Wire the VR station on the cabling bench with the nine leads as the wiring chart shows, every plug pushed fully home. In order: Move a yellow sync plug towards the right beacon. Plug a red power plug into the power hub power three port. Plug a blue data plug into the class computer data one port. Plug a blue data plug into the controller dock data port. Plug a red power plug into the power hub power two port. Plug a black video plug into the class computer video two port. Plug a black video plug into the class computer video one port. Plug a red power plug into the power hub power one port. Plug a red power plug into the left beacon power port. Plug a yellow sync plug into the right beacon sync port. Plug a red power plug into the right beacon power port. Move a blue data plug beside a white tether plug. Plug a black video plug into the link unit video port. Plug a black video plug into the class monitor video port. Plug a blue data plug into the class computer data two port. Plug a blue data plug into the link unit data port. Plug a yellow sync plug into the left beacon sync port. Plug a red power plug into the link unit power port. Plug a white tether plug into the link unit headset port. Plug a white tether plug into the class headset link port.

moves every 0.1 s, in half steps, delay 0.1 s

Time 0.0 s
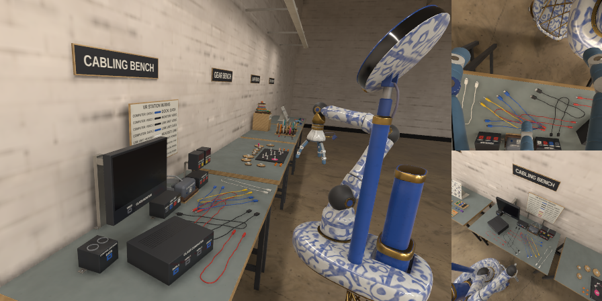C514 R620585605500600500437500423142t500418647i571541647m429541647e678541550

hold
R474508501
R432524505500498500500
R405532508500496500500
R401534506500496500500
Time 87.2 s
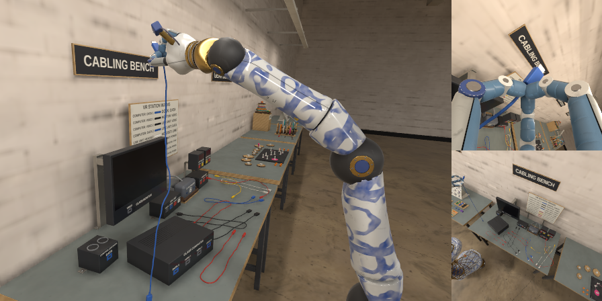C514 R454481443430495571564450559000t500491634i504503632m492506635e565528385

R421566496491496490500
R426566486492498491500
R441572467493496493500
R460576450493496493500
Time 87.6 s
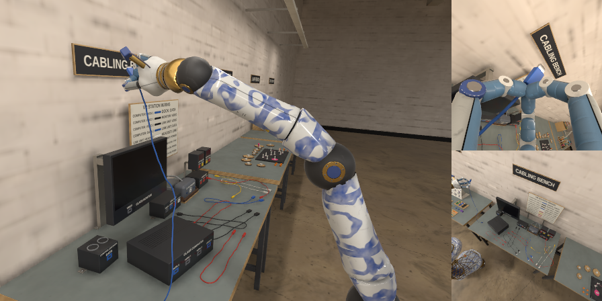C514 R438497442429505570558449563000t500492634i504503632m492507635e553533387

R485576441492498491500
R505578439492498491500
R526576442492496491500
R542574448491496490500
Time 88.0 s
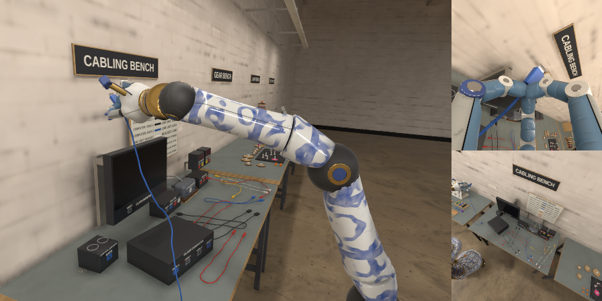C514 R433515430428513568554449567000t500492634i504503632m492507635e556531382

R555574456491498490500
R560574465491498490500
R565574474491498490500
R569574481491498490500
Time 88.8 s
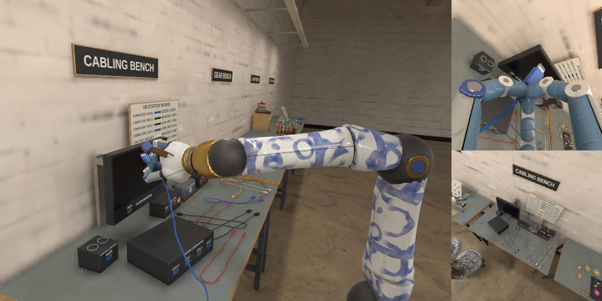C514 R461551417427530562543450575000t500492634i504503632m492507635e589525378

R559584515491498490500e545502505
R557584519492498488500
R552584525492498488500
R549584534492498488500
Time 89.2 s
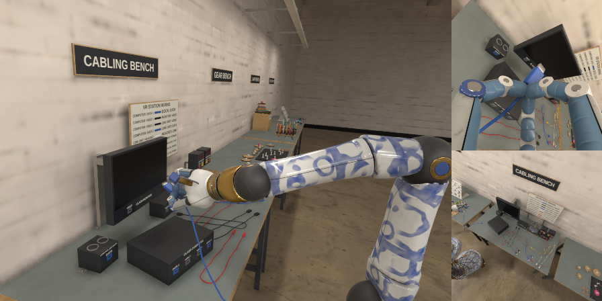C514 R473567420428538559538452579000t500492634i504503632m492507635e597526379

R543586539491498490500
R537584545492498491500
R531584550493498490500
R525584555493498490500
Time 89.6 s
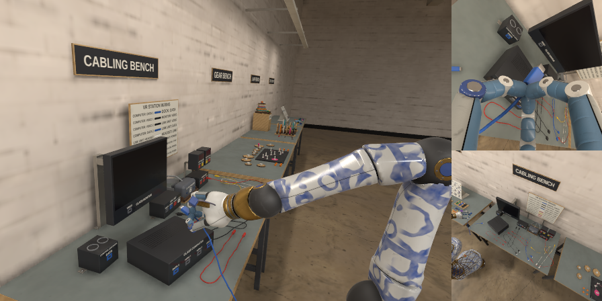C514 R482586428430546555534453582000t500492634i504503632m492507635e600526379

R517584558493498490500
R511584557493498490500
R506584551493498490500
R502580544492498491500
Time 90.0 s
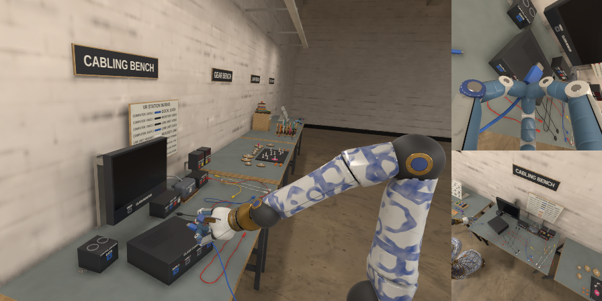C514 R486605441433554551529455585000t500492634i505503632m493507635e590525382

R502584536495496491500
R503594527495496491500i473484468m529481464
R502600517492498491500
R502602511492498491500t500521480m527482467
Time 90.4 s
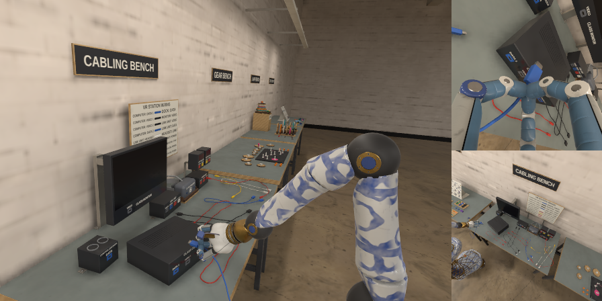C514 R487625449436561547524457587000t500494633i504503633m494506633e571527386

R499600511493496490500t500522479i473484467m527482466
R495600512493496490500
R482586519495498491500
R467564527496498493500
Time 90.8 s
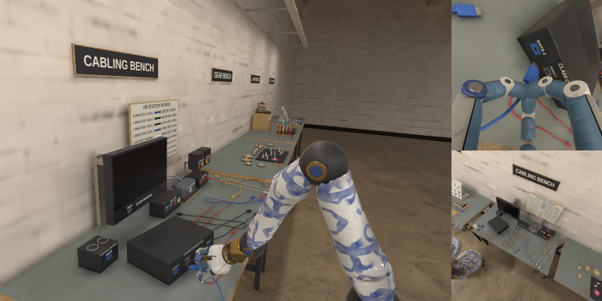C514 R487648451440568543519460590000t500494633i504503633m494506633e551535394

R466542525496498496500
R471524521497498497500
R479508513
R491502505500500500500t500520481i475485470m525483470
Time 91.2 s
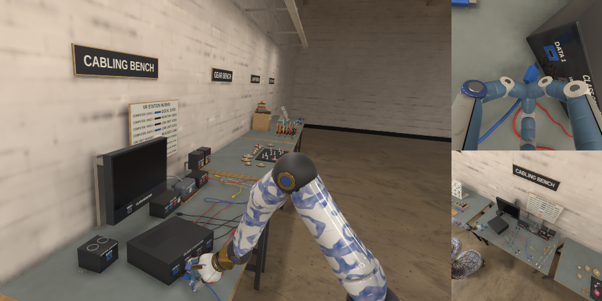C514 R480659457443572540516462591000t500494633i504503633m495506633e541542401

Rt500517485i478487477m522485476
Rt500514489i482490483m518487482
Rt500511491i485491487m515489486
hold
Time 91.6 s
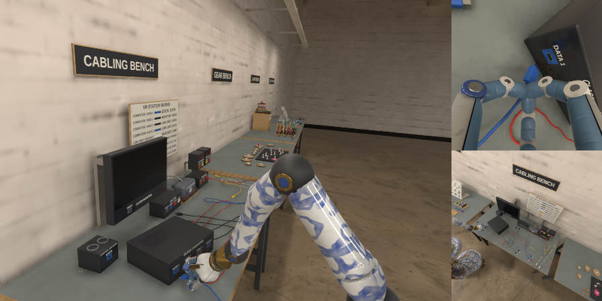C514 R479659457443572540516462591000t500494633i504502633m494506634e540543402

R500498497501502501500t500512491
R499500496508504509500
R497502494515506516500
R497502494517508519500t500513490i484491485m517488484e459524467
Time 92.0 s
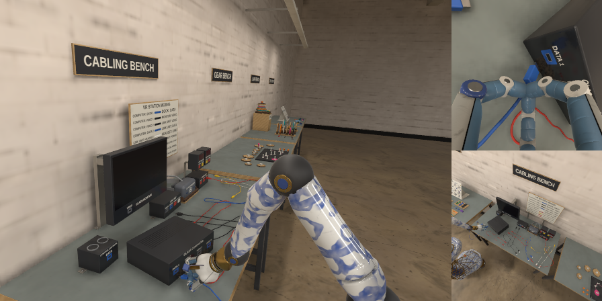C514 R479659457441569542518460590000t500493633i504502633m494506634e539544400

R499500496517510519500t500515487i481489481m519487480
R500500494517510519500t500517486i479488478m521485477
R499500496516508518500t500519483i477487474m524484473
R493500501511506512500t500521481i475486470m525483470
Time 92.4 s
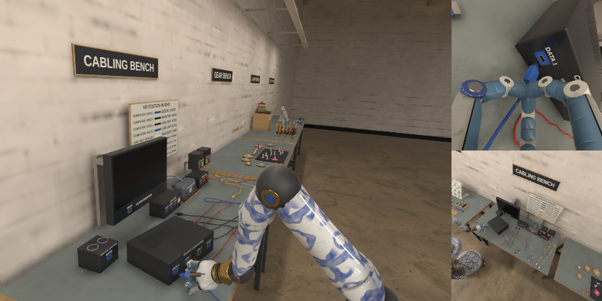C514 R478659456436554554530453583000t500493633i504502633m494506634e531549394

R491502505t500523479i473485467m527482466
R493500504t500521480i474485469m526483469
Rt500518485i478487476m522484476
Rt500515488i481489482m518487482
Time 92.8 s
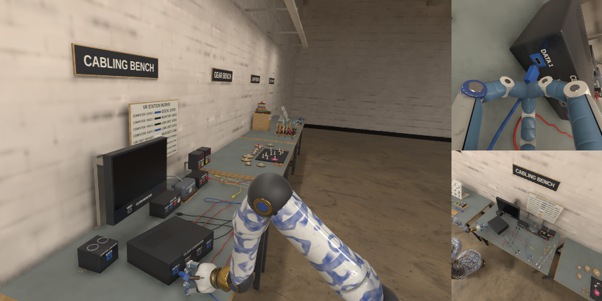C514 R477659457435548558535451580000t500494633i504502633m495506633e527552393

R500500500t500512491i485491486m515489486
hold
hold
R494500503504498496500
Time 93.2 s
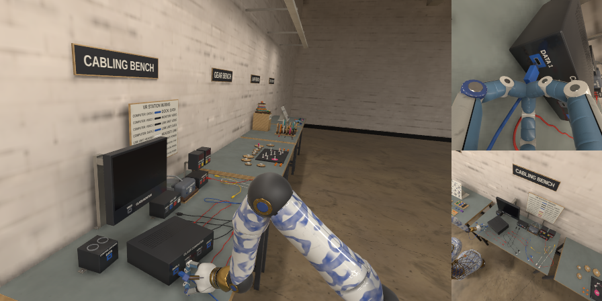C514 R476659457434548558535451580000t500493633i505502633m495506634e527552393

R491502505505496493500
R490502507503498495500
R491500508
R490500507
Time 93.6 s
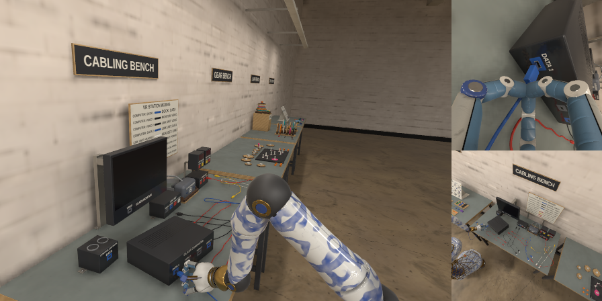C514 R475659457435549558532448579000t500493633i505502633m495506634e527553392

R491500505
R491500505t500514489i482490483m518487483
Rt500516486i480488479m520486479
Rt500518484i477487476m523484475
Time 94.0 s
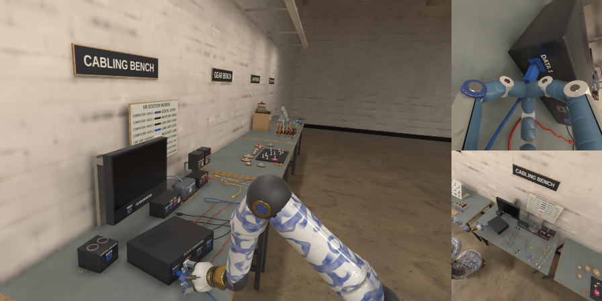C514 R474659458435549558532448579000t500493633i504502633m494506634e527553392

Rt500520482i475486472m525483472
R493500504t500523478i473484466m527482466
R500500500
R507500496t500523479
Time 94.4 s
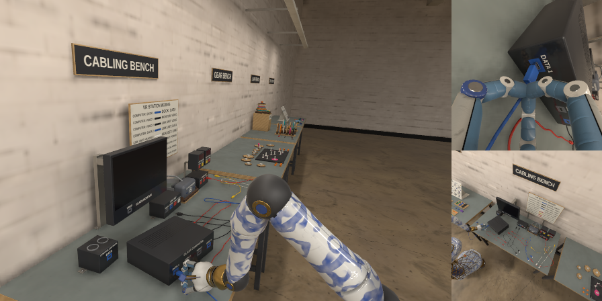C514 R474659458435549558532448579000t500494633i504502633m495506633e527553392

R513502494
R513502494t500520482i476486472m524483472
Rt500517486i479488478m521485478
R500500503t500513489i483490484m517488484
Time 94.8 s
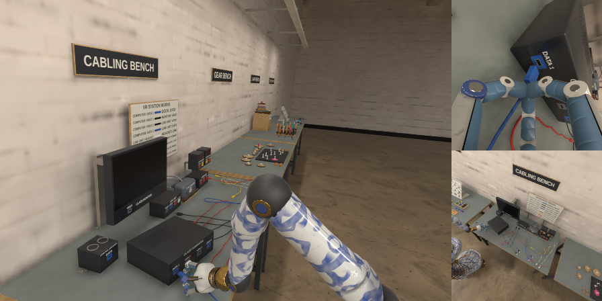C514 R476659457435549558532448579000t500494633i504502633m495506633e527553392

Rt500512491i485491486m515489486
hold
hold
hold
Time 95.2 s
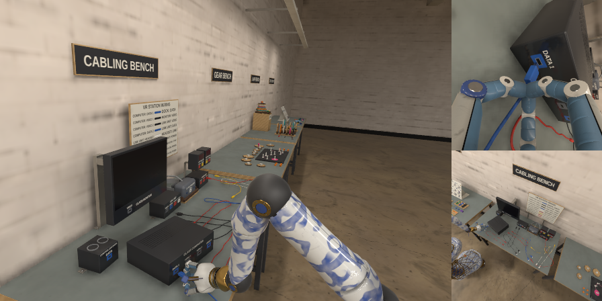C514 R476659457435549558532448579000t500493633i505502633m495506634e527553393

hold
hold
R502500496509504492500
R503500495516506488500
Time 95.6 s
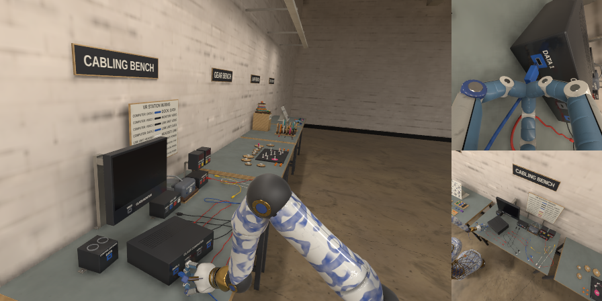C514 R476659457436549559532447578000t500493633i505502633m495506634e527553393

R499500496512502492500t500513489i483491484m516488484
R497500503504500496500t500515487i481489481m519486481
Rt500512491i485491486m515489486
hold
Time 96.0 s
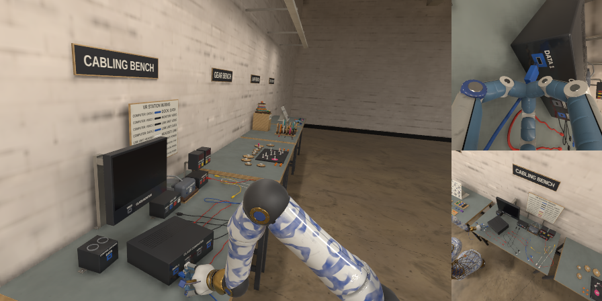C514 R476659457440548563530440574000t500493633i505502633m495506634e525554388

R500500500
hold
hold
hold
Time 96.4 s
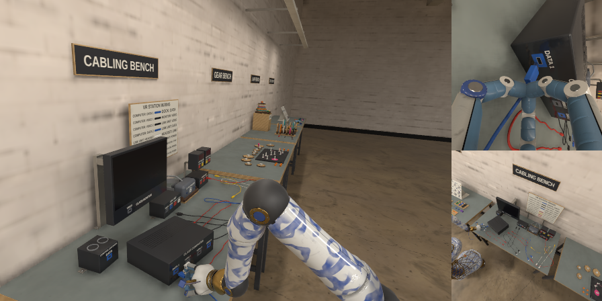C514 R476659457440548563530440574000t500493633i505502633m495506634e525554387

hold
R496500504504498499500
R490500507507496496500
R488500508
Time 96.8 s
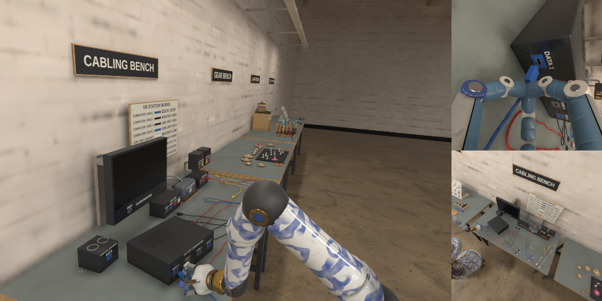C514 R475659458439547564528437573000t500493633i505502633m495506634e524555387

R490500507501500499500
R493500507t500513489i483491484m516488484
R490498507t500516487i481489481m519486481
R491498505t500518485i478488477m521485477
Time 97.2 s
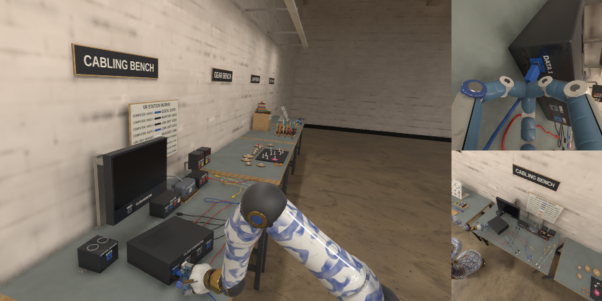C514 R474659459440547564527437572000t500493633i505502633m495506633e523556387

hold
hold
R490500507i478487476m522485476
R487500509t500519484i477487475
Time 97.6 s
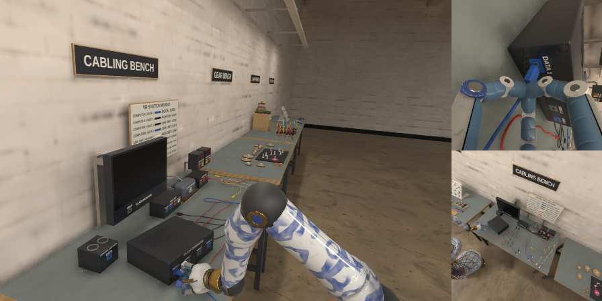C514 R474659459440547564527437572000t500493633i505502633m495506633e523555387

R484500509t500517486i479488478m521485478
R481500512t500515488i481489482m519487482
hold
Rt500513490i484491485m516488485
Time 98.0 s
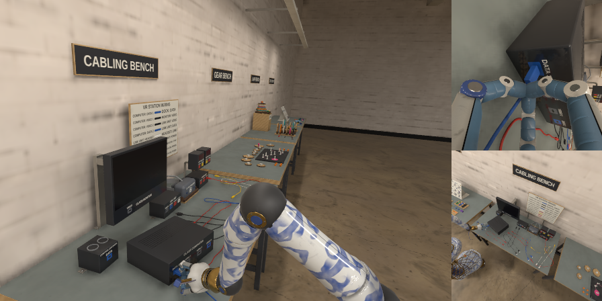C514 R473659459440547564527437572000t500493633i505502633m495506633e523556387

Rt500511493i487493489m513490489
Rt500508495i490495493m509492493
Rt500506497i494497496m506494496
R493500507t500505497
R499500501m506495496
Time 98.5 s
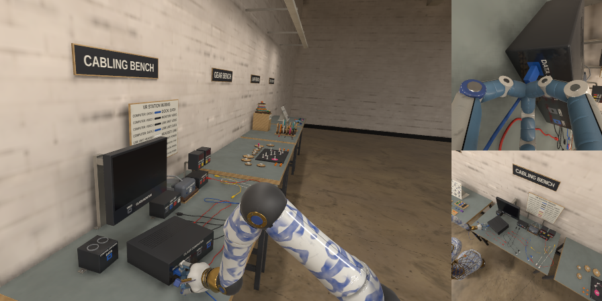C514 R473659459440547564527437572000t500492633i505502633m494505633e523556387

R503502497t500506497
hold
Rt500506496m507495495
Rm506495495
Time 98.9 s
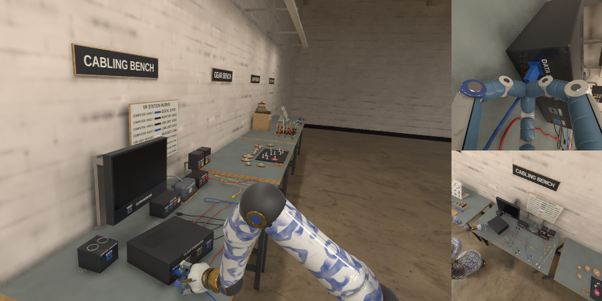C514 R473659459440547564528437572000t500492634i505502633m494505634e523556387

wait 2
R499500501i493496495m507494494
R496500504t500502497i496499497m503497496
R497498503t500495499i505503499m495501498
R501496499t500489500i511507499m490505499
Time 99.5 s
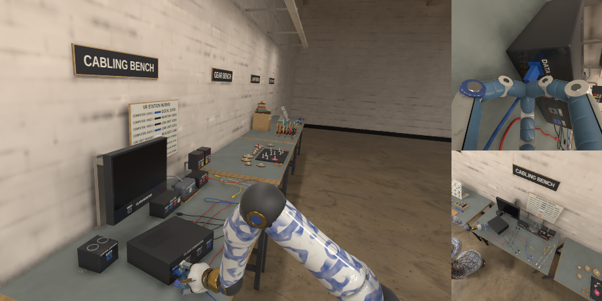C514 R473659459440547564527437572000t500492633i505502633m494505633e523556387

R512486486t500489501i511507500m489505500e508486485
R524472476t500493500
R531456469m496502500
R534442469m499501500
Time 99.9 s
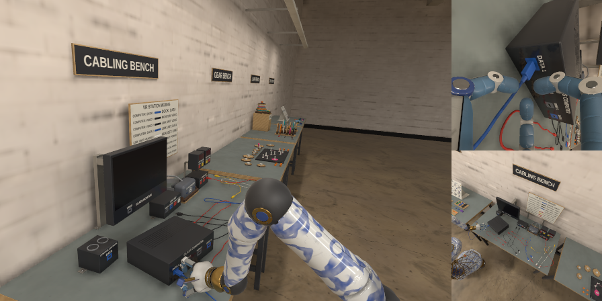C514 R476655456439547564527437572023t500481633i516509632m483510633e526552385

R522430480
R507422493
R500426500
R499436501
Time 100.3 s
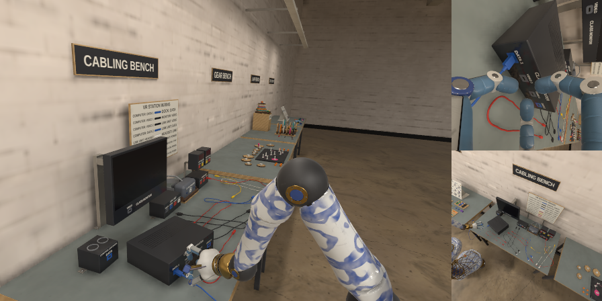C514 R480639452439547564527437572024t500480633i517510633m483510633e540540381

R499450501
R500466500
R500482500
hold
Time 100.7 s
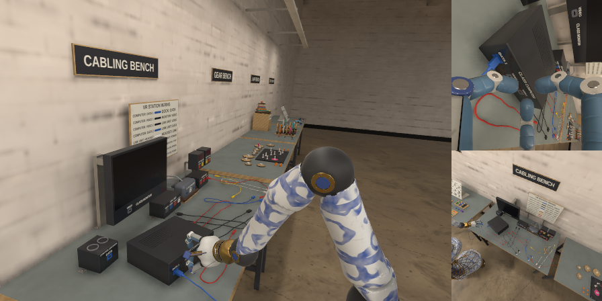C514 R480630452439547564527437572024t500480633i517510633m483510633e551533380

hold
hold
B501497500
B502487500
B504472500
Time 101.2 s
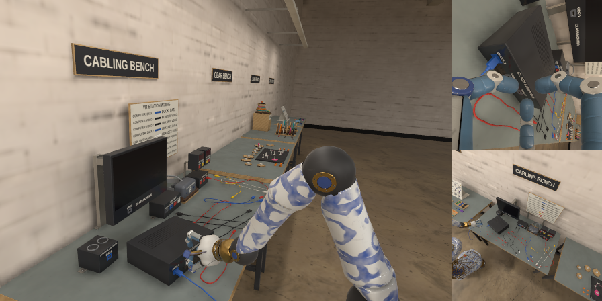C514 R480629452439547564527437572024t500480633i517510633m483510633e551533380

B507460500
B509452500
B509447501
B509447501
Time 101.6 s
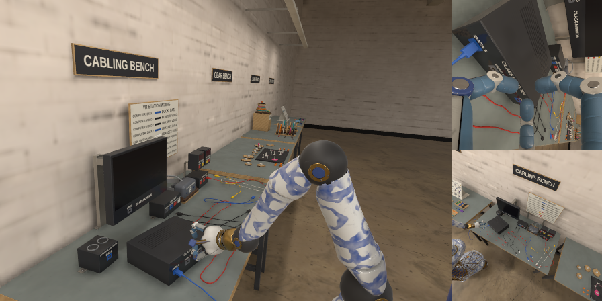C514 R482630469440547564527437572024t500480633i517510633m483510633e554533397

B509452500
B507461500
B505473500
B502486500
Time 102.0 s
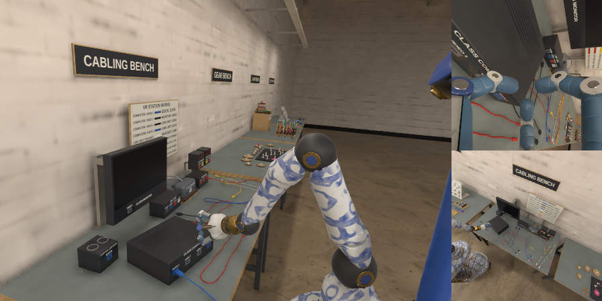C514 R485630490439547564527437573024t500480633i517510633m483510633e557533417

hold
hold
hold
hold
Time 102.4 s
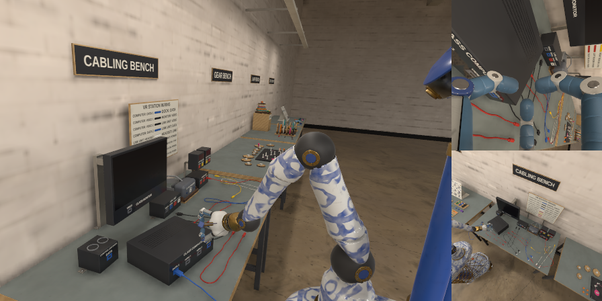C514 R486629493439547564527437572024t500480633i517510633m483510633e558533421

R500500473496500498500
R499502442490500495500
R499504415486502494500
R496504399485502492500
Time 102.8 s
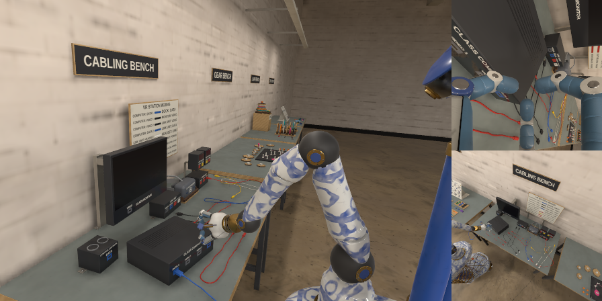C514 R486630487440550562526439574024t500480633i517510633m483510633e561532419

R496506394484502491500
R497506392482502492500
R497506392482502492500
R497506392482502492500
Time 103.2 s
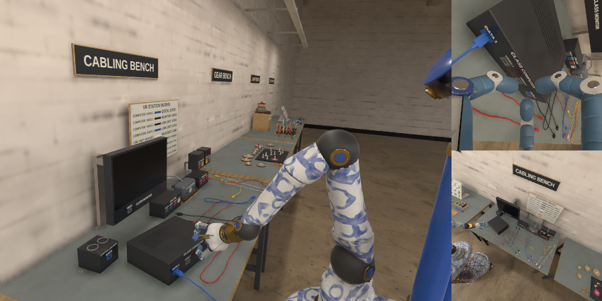C514 R486631464444561557525447581024t500480633i517510633m483510633e569529411

R495506392482502492500
R496504394484502491500
R497504392484502491500
R497506392482502492500
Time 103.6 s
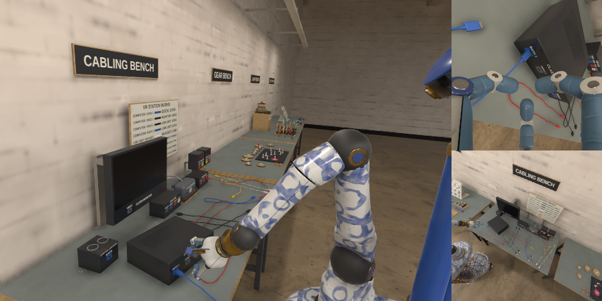C514 R486633440449571549523456587024t500480633i517510633m483510633e573528408

R496506394481502490500
R496508396482500492500
R496518409483500493500
R498528429486502494500
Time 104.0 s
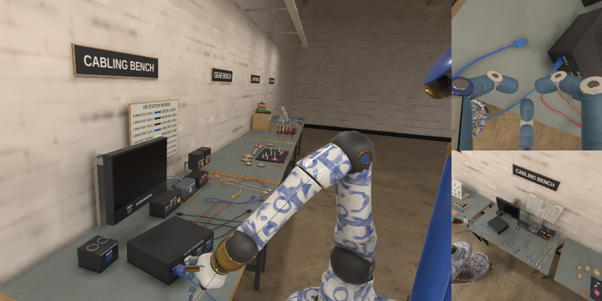C514 R486634416454579540522466592024t500480633i517510633m483510633e572529405

R498534462490502495500e482512474
R499534487493500498500e484510479
R500520500e491504490
hold
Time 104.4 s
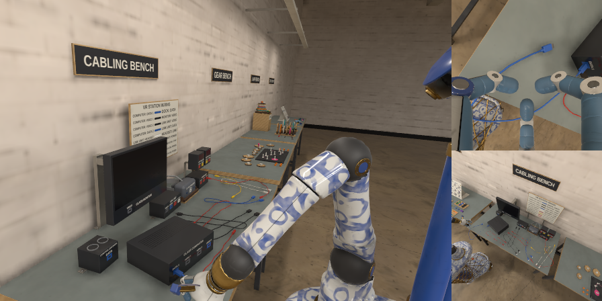C514 R485641406457583535522472594024t500480633i517510633m483510633e568532399

hold
R500500500
R499500501
R491504505500508500500
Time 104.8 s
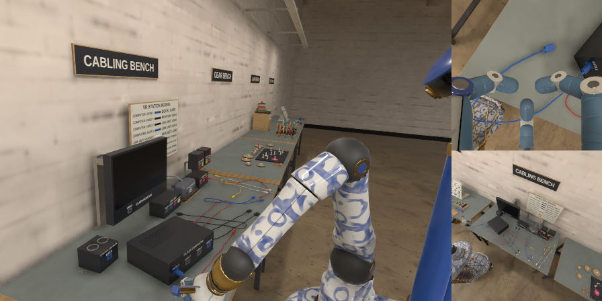C514 R485642406457584534521473594024t500480633i517510633m483510633e568532399

R482510513500518500500
R473512521500528500500
R469512525500532500500
R465514526500534500500
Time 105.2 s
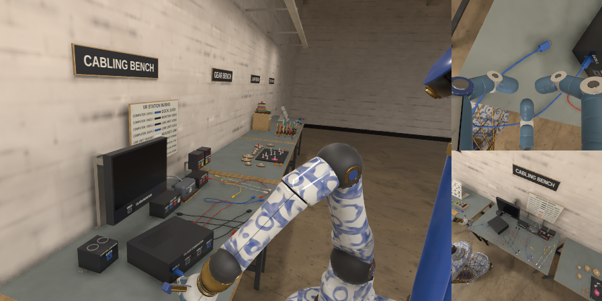C514 R481644410463584540536473589024t500480633i517510633m483510633e563534396

R465514526500534500500
R465514526500534500500
R467516527500534500500e448534499
R469520525501534501500e447536507
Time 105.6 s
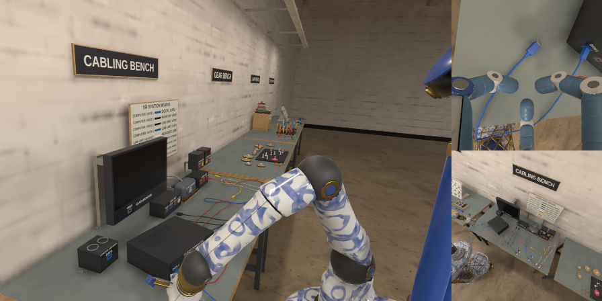C514 R473648416477584549560472575024t500480633i517510633m483510633e549543393

R472524523501534501500e447536510
R479528519500530500500e451534512
R486530515499526501500e460530512
R494526511499518501500e472522511
